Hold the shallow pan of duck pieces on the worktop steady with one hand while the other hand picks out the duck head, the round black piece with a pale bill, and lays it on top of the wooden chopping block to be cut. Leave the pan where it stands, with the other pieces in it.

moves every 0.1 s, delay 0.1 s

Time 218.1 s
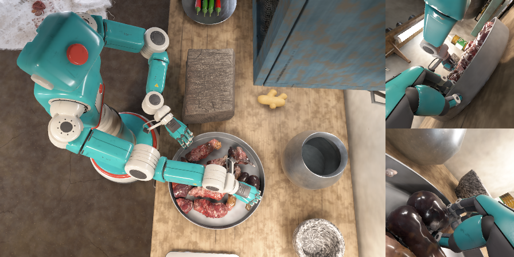C574 R539732263530595493588470463023t509513582i514547583m503545583r492541581l482542572e460708282 L489732299545577454449564557001t510474582i515463584m503464583r492461580l482460572e463717380

Rt501515496r500499500l500499500
R496496502r500499500
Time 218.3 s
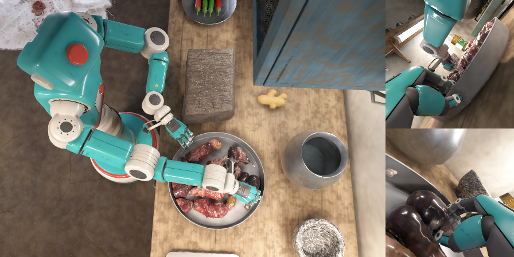C574 R539732263530595493588469463018t510517582i514545583m502543582r492539581l482540572e460708282 L489732299545577454449564557001t510474582i514463584m503464583r492461580l482460572e463717380

R496492502m500496499r500498500l500499500
R496486502l500498500
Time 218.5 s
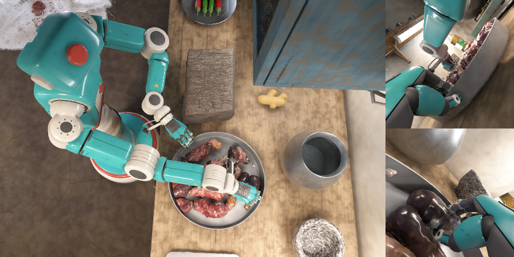C574 R539731263530595493588469463017t510517582i513545583m502543582r492539581l482540572e460708282 L489732299545577454449564557001t509474582i510463584m503464583r492461580l482460572e463717380

R497480502t501510497i500492498 Ll501501500
R496473504t501508499i500493499m500498500r500498500
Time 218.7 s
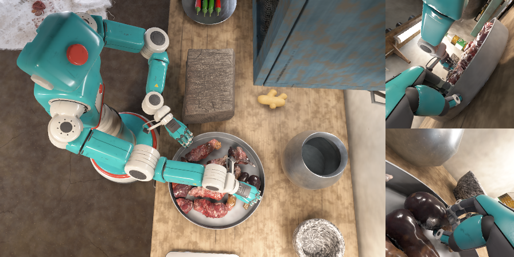C574 R539729263530595493588469463016t510517582i513544583m502542582r492538581l482539572e460707281 L489732299545577454449564557001t509474582i510463584m503464583r492461580l482460572e463717380

R494467507t500506499i501494499
R493464511t500505499l500499500
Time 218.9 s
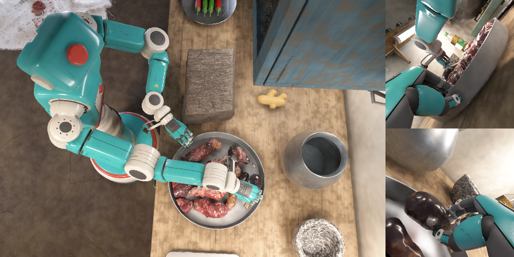C574 R539724263530595493588469463017t510517582i513545583m502542582r492537581l482538572e460705281 L489732299545577454449564557001t510474582i511463584m503464583r492461580l482460572e463717380

R493465514r500498499 Lr499501499l500502500
R493473513t500505499i500495499
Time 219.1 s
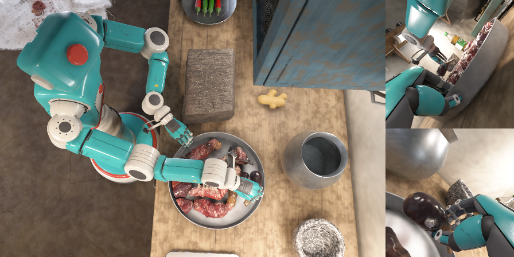C574 R538716265530595493588469463018t510515582i514544583m502542583r492537581l482538572e461704281 L489732299545577455449564557001t510474582i511463584m503464583r492461580l482460572e463717380

R494482509
R496491505
